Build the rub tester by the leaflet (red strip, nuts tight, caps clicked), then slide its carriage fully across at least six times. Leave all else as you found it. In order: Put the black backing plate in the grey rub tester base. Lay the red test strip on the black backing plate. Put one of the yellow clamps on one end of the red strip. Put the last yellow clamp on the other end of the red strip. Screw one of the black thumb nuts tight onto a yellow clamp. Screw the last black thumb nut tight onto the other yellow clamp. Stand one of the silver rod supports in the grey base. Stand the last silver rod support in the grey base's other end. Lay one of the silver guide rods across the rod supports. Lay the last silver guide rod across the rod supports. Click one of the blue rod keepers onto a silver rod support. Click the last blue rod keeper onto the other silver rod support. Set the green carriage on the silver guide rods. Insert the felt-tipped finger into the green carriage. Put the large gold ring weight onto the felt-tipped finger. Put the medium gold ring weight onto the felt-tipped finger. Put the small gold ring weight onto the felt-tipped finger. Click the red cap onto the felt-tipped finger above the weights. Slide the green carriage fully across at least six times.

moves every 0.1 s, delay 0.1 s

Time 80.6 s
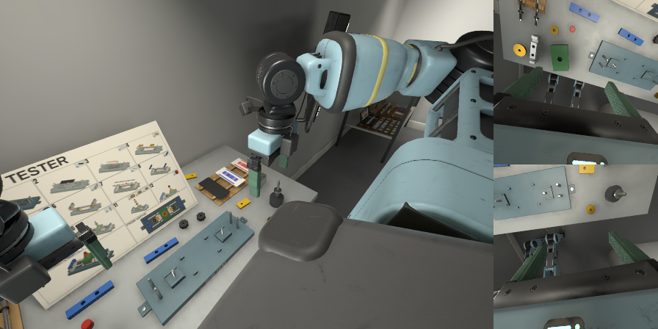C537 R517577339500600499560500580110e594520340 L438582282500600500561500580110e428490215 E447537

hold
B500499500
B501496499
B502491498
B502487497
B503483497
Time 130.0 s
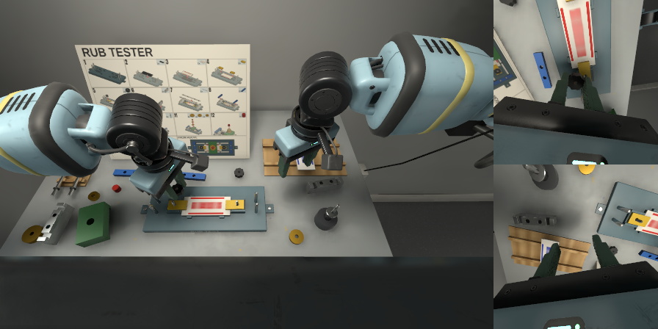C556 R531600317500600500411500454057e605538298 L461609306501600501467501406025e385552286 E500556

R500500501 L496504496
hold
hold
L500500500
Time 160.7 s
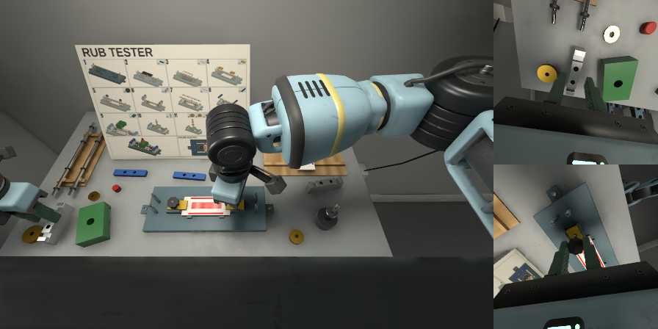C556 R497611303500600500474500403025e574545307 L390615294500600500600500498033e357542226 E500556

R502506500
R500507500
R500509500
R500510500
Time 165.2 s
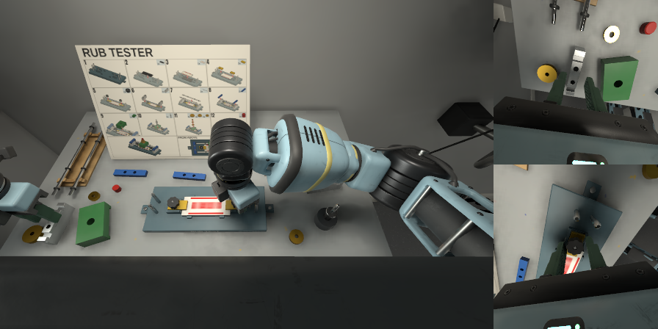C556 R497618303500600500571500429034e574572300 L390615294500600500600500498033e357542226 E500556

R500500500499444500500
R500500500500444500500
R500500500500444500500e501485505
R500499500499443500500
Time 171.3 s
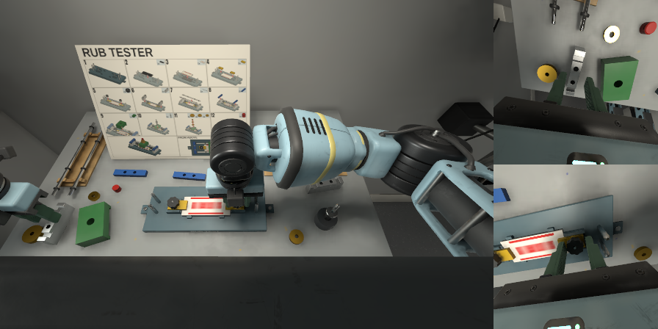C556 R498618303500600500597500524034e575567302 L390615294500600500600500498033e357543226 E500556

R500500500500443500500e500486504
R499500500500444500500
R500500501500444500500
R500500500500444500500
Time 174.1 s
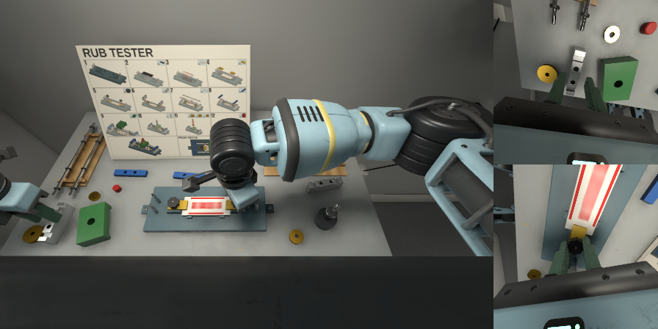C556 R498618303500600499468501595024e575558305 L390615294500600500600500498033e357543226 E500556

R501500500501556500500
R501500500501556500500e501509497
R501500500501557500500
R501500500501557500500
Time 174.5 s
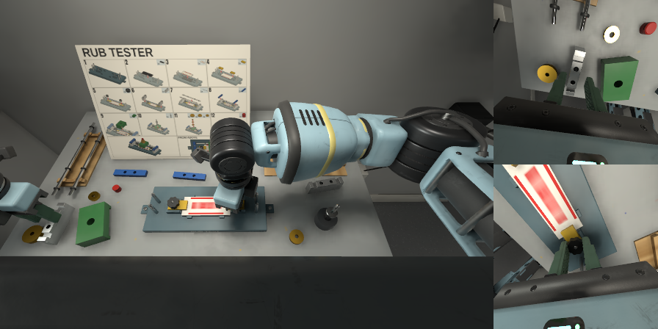C556 R498618303500600499548501588024e575563303 L390615294500600500600500498033e357542226 E500556

R501500500501556500500e500510497
R501500500501556500500
R501500500501557500500
R501500500501556499500e499512496
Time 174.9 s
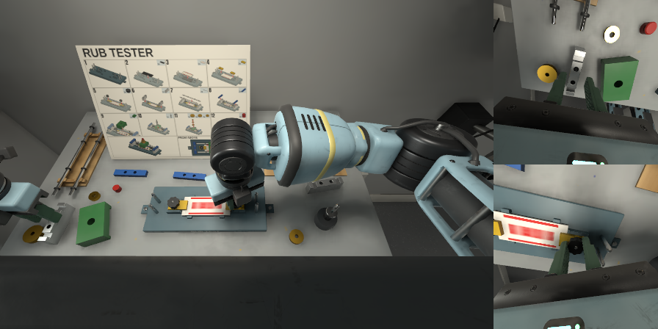C556 R497618303499600499597501523024e575569302 L390615294500600500600500498033e357543226 E500556

R501500500501556499500
R501501500501557499500
R501501500500556499500e498513495
R501501499500556499500
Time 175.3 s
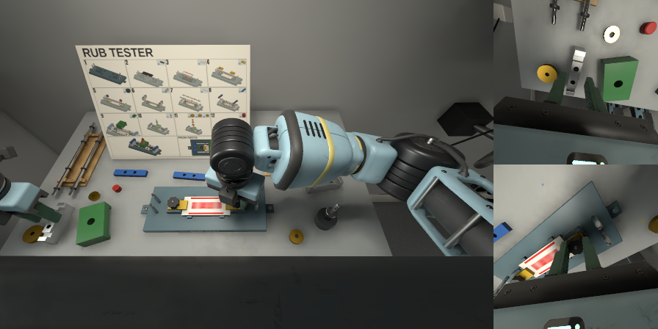C556 R497618303499600500583500444024e574574300 L390615294500600500600500498033e357543226 E500556

R501501499500553499500
R501501499500533499500
R501501499500512499500
hold
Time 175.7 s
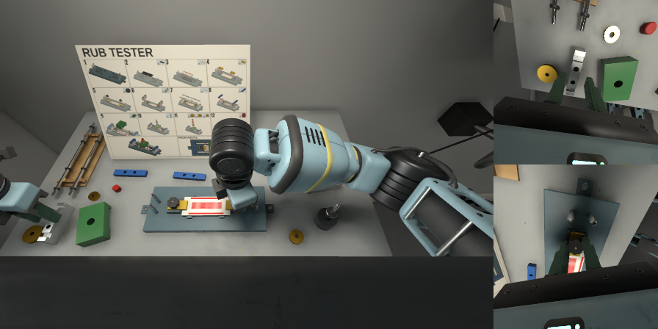C556 R497618303499600500536500407024e573578298 L390615294500600500600500498033e357543226 E500556

hold
R501501499500501499510
R501501499500498499500
R501500500500478499500e502491505
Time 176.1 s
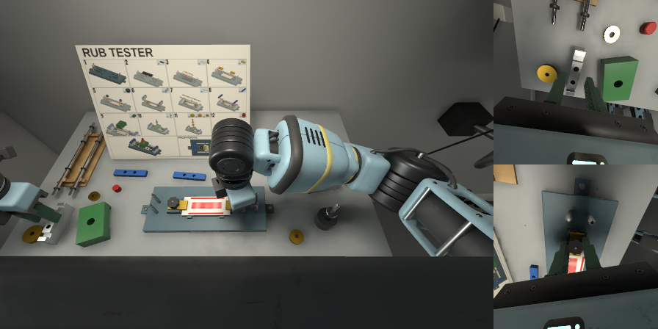C556 R497618303499600500535500406025e573579298 L390615294500600500600500498033e357543226 E500556

R500499500500456500500
R500500500500446500500
R500500500500444500500
R500500500499443500500e502483506
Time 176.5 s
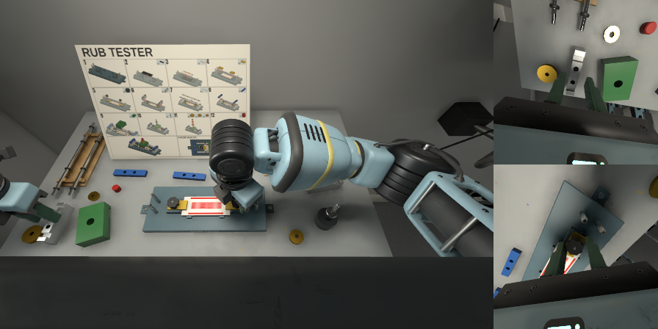C556 R498618303500600500577500436034e574574300 L390615294500600500600500498033e357543226 E500556

R500499500499444500500
R500500500500444500500
R500501500500444500500
R499499501500443500500
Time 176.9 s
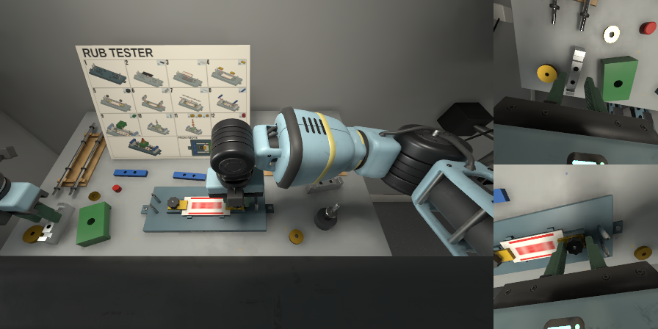C556 R498618303500600500597500525034e575567302 L390615294500600500600500498033e357543226 E500556

R500499500500444500500e500485505
R499500500500444500500
R500500500500444500500
R500500500500443499500
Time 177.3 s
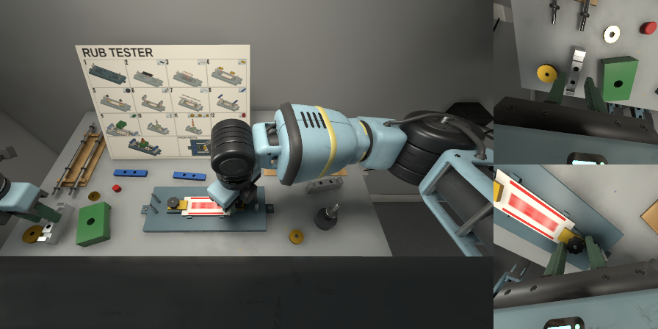C556 R498618303500600500547500588034e575562304 L390615294500600500600500498033e357543226 E500556

R500499500500443499500
R500500500500444500500e499488503
R500500500499444500500
R500500500500443500500
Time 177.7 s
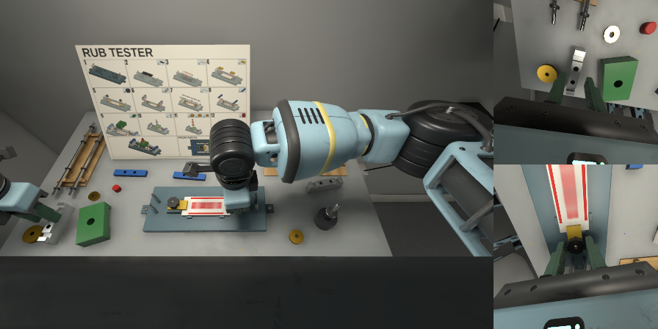C556 R498618303500600500477500597034e575558305 L390615294500600500600500498033e357543226 E500556

R499500500500443500500
R500500500500444500500
R500500500500444500500e499490502
R500499500500444500500
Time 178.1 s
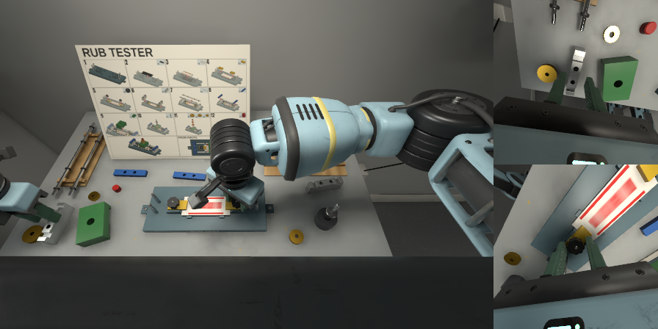C556 R498618303500600500408500539034e574554306 L390615294500600500600500498033e357543226 E500556

R500499500500444499500
R500500500500444500500
R500500501500447500466
R501500500500465500500
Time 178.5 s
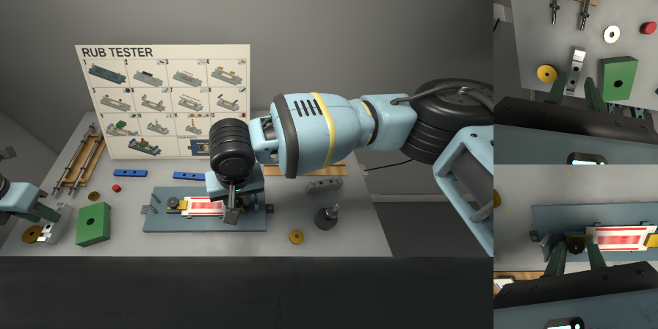C556 R498618303500600500409500459034e574551306 L390615294500600500600500498033e357543226 E500556

R500500500500485500500
hold
hold
R500500500500524500500e500499500
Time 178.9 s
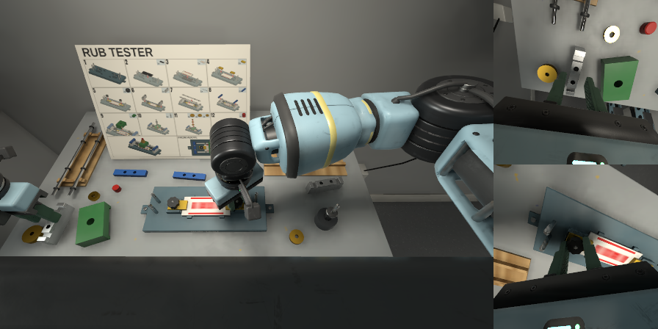C556 R498618303500600500420500440025e574551306 L390615294500600500600500498033e357543226 E500556

R500500500500547500500
R500500500500555500500
R501500500500556500500
R501500500500556500500e501506499
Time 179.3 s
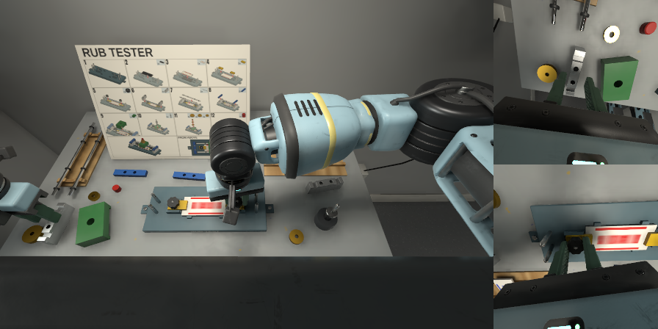C556 R497618303500600500400500499025e574553306 L390615294500600500600500498033e357543226 E500556

R501500500500556500500
R500500500500557500500
R500500500500557500500
R501500500500556500500e501507498
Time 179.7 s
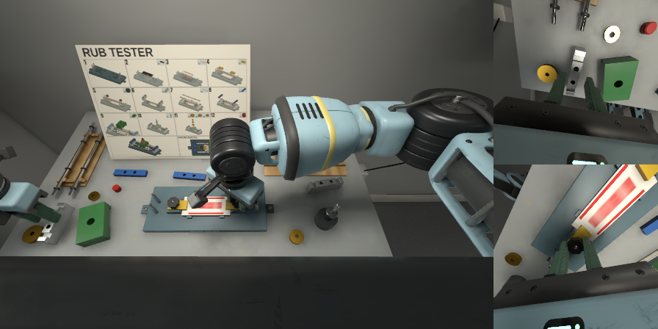C556 R498618303500600500432500574025e574557305 L390615294500600500600500498033e357543226 E500556

R501500500501556500500
R501500500501557500500
R501501500501556500500
R501501500500556500500e501509498
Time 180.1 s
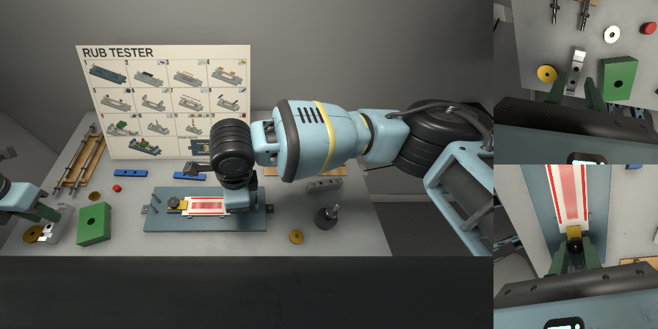C556 R498618303500600500509500600025e575561304 L390615294500600500600500498033e357543226 E500556

R501501500501557500500
R501501500501556500500
R501501500501557500500
R501501500500557500500e500510497
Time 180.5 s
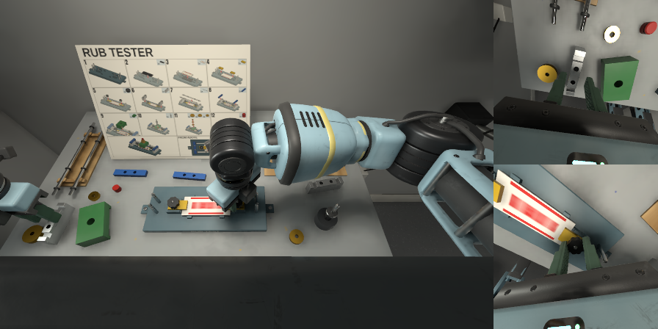C556 R498618303500600500579500561025e575566303 L390615294500600500600500498033e357543226 E500556

R501501500500556500500 L500501500
R501501500500557500500 L499506501500500499500
R501501500501557500500 L498512501
R501501500501556500500e499512495 L499516500
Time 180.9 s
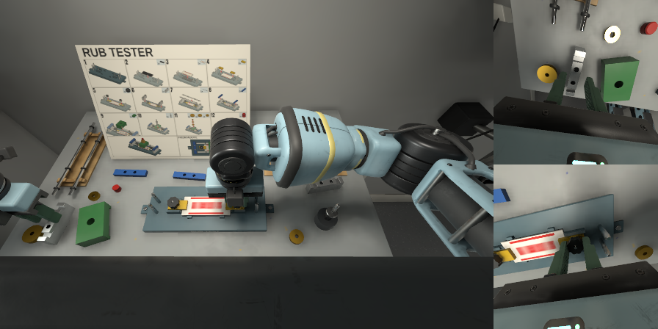C556 R497618303500600499600500493025e575569302 L389616294500600500600500498033e357543226 E500556

R501501500500557500500 L500517500501500500500
R502501500500558500500 L500514500
R502501500500555499500 L500510500
R502501499500536499500 L500505500
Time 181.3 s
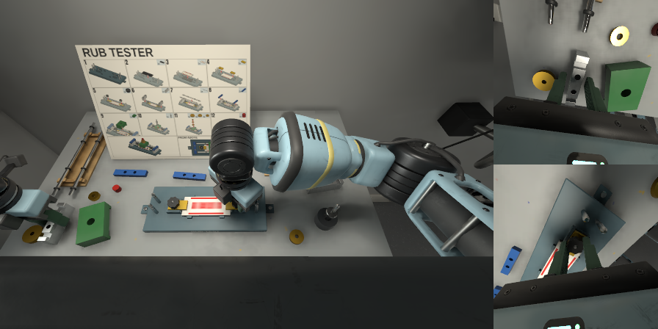C556 R497618303500600500555500417027e573577298 L389623294501600501600499498033e357543228 E500556

R501501499500514500500e500501499
hold
hold
R501501499500501500510
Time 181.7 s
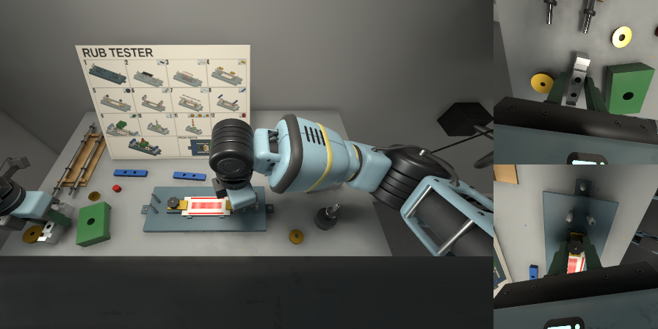C556 R497618303500600500536500407026e573577298 L389624294501600501600499498033e357543228 E500556

R501501499500501500508
R500500500500500500500
hold
R499500500500496500500
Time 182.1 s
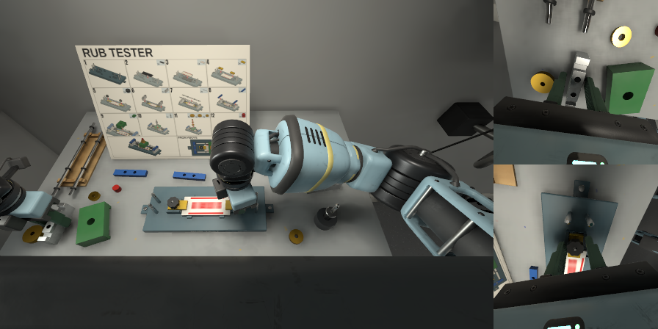C556 R498618303500600500536500407034e573577298 L389624294501600501600499498033e357543228 E500556

R499500500500480500500
R500500500500462500500
R500500500500453500500
R500500500499451500500
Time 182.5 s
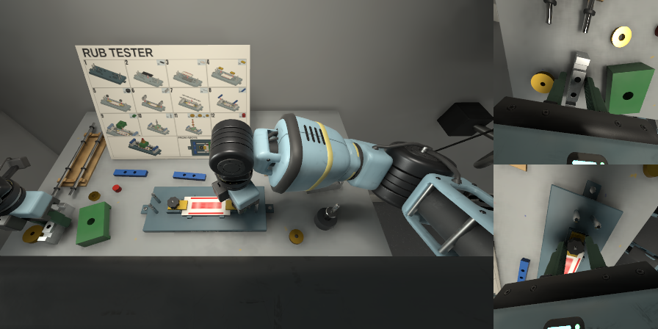C556 R498618303500600500560500420034e574575299 L389624294501600501600499498033e357543228 E500556

R500499500499451500500e502485507
R500500500500454500466
R500500500500469500500
R501500499500487499500
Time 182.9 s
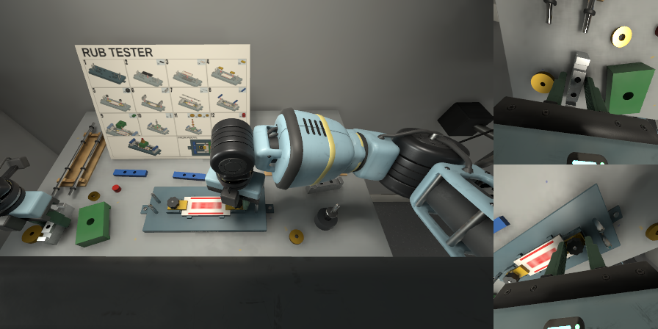C556 R497618303499600500598501479027e575570301 L389624294501600501600499498033e357543228 E500556

hold
hold
R501500499499522500500
R501500499500543500500
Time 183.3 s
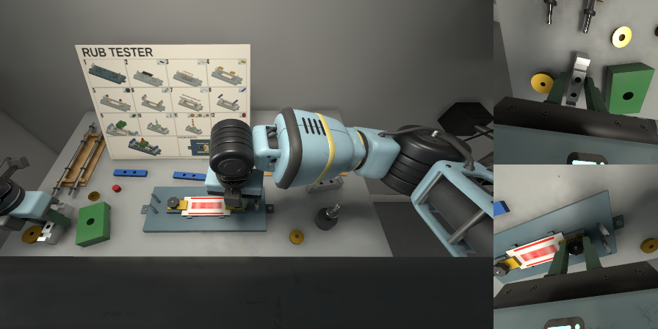C556 R497618303500600500600500490025e575569302 L389624294501600501600499498033e357543228 E500556

R501500500500554500500e499512495
R501500500500555500500
R502500500500555500500
R502500500500551499500
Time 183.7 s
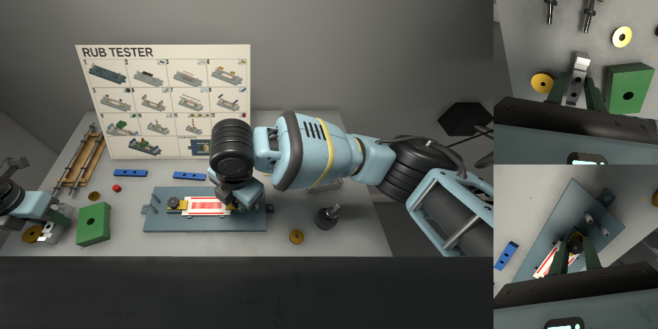C556 R497618303499600500564500423026e574576299 L389624294501600501600499498033e357543228 E500556

R502500500500534499500e498507496
hold
R501501499500504500500
hold
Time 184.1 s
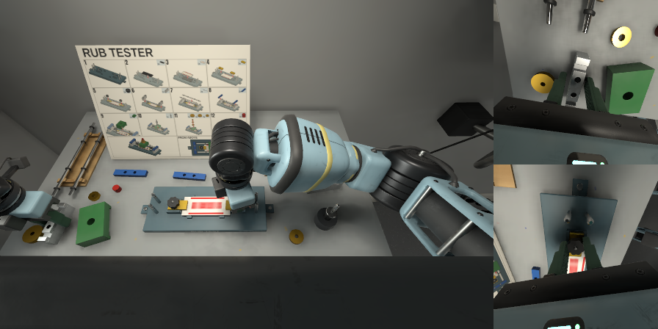C556 R498618303500600500531500405026e573578298 L389624294501600501600499498033e357543228 E500556

R501501499500501500511 L500500500500500500476
hold
hold
hold
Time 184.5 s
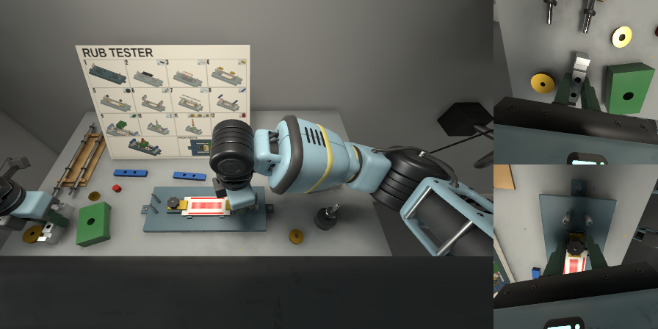C556 R498619303500600500530500405036e573578298 L389624294501600501600499498018e357543228 E500556

R499498500 L501498500
R499491500 L502491500
R501483501 L505482501
R508477506500501500500e506484507 L518474502
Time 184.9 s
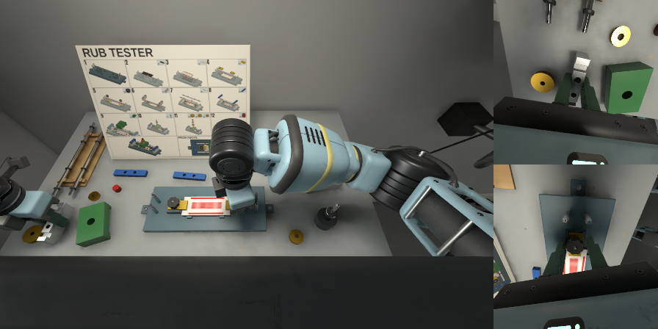C556 R498616303500600500530500405036e573576299 L390622294501600501600499498018e357543227 E500556

R517475512500502500497e516474510 L532471504500499500500
R529479517500502500500e528476506 L544474507
R539488519500503500500e537486498 L550480509e505491539
R546500515499503500500 L553486511e509488548
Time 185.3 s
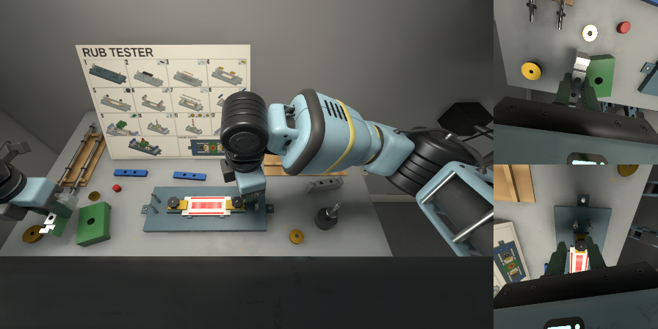C556 R507607309500600500528500404033e584568301 L404611296500600501600500499018e358541238 E500556

R549508509500503500500 L553488512e514485553
R549510506500503500500 L554490511499499500500
R549508506500503500500 L554489510
R549506507500504500500 L554490509
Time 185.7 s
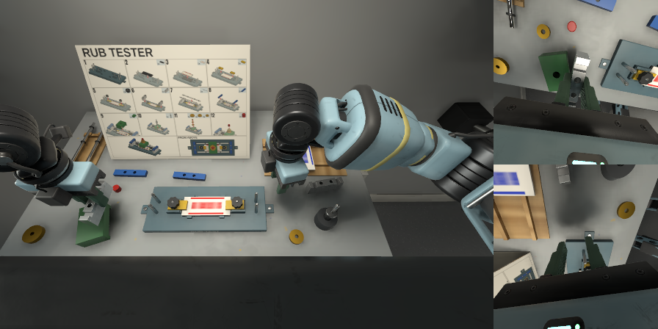C556 R527609313499600500523500403033e603568293 L427606301500600500600500500018e366535261 E500556

R549504508500504499500 L551492508
R548503510500503499500 L539499506e524493535
R545504510500502500500 L526506504
R533507507500502500500 L512505502
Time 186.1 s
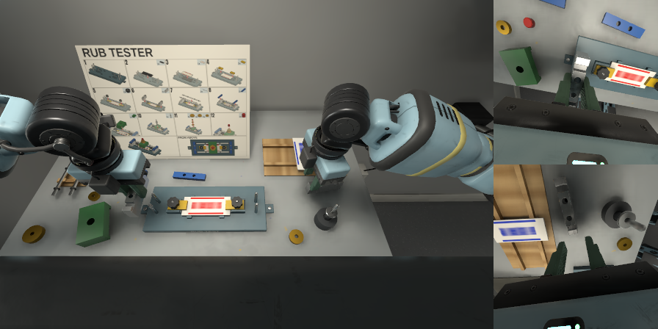C556 R545611316500600500519500402033e615567286 L445604303499600500600501500018e375532275 E500556

R521510504 L503502500
R509507502
hold
hold
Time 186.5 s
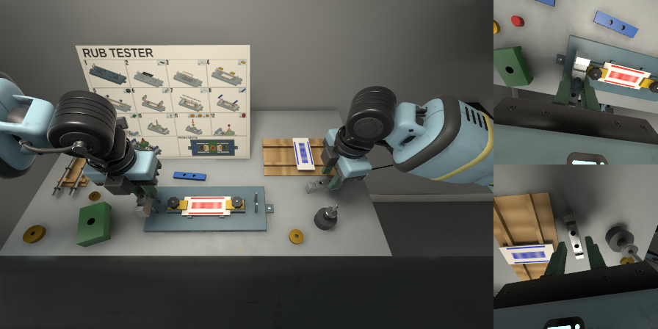C556 R556614318500600500517500401033e622567280 L448606304500600500600500500018e377533278 E500556

R500500500
hold
R500504501 L500501501
R500510501500499500500 L499504501
R499516501e500503499 L499506501
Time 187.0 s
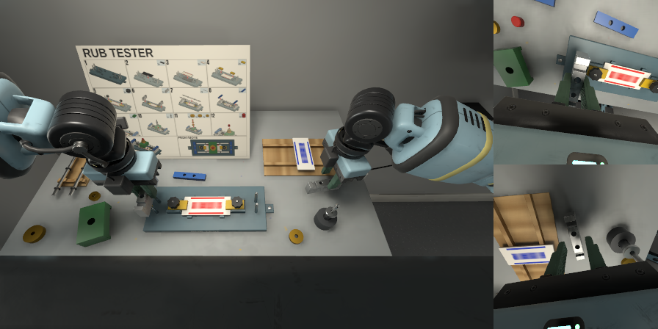C556 R556616319500600500517500402033e622567280 L448606304500600500600500500018e377533278 E500556

R499519501501499500500 L499506501
R500517501 L500507500
R500513499 L500509500
R500507500 L500512500
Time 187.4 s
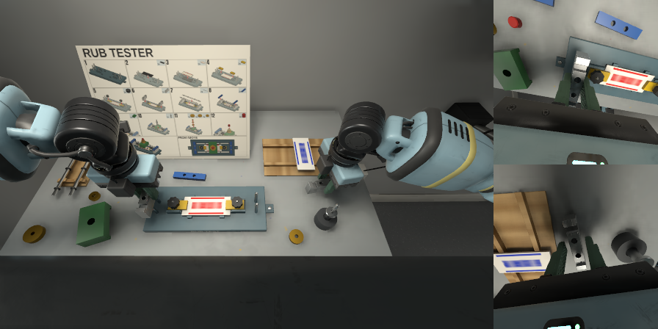C556 R555623319500600501518501402033e622569279 L448610304500600500600500500018e377535279 E500556

R500503500 L500516500
L500518500
L500518500
L500516500
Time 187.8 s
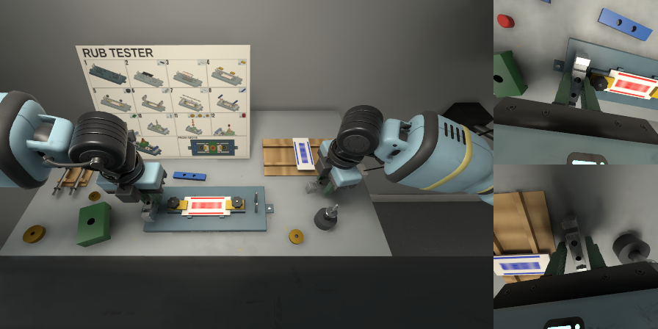C556 R555624319500600501518501402033e622570279 L448617304500600500600500500018e378538280 E500556

L500512500
L500507500
L500503500
hold
